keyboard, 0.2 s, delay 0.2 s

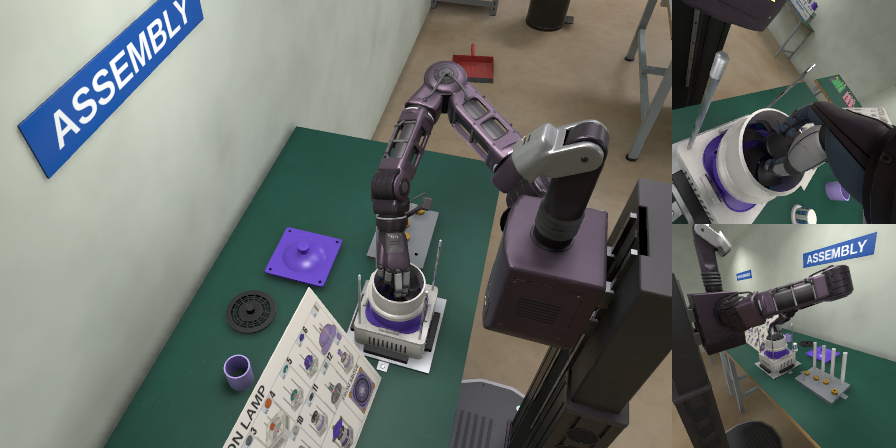R 97 949 693, -1 100 -2, 6 -2 -100, 44, tips 13 15 106, 19 71 106, 5 72 105, -8 34 55, -18 33 49. Base. Camera 1124, -3 74 67, 100 3 0

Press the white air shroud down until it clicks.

> z24
